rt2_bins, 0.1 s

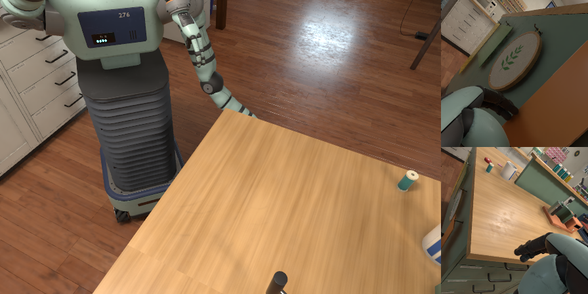R 329 199 1010, 1 9 -100, 99 10 2, 81, tips 13 -10 103, 18 89 104, 3 90 105. L 513 435 603, 73 -69 -3, -68 -73 5, 58, tips 10 -5 105, 18 -75 105, 4 -78 105. Camera 1084 -21 1480, -62 26 -74, 34 94 5

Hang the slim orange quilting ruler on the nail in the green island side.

0 128 128 128 128 128 128 0 128 128 128 128 128 128 128 128 128 129 126 127 128 128 128 117 128 128 128 128 128 128 128 128 128
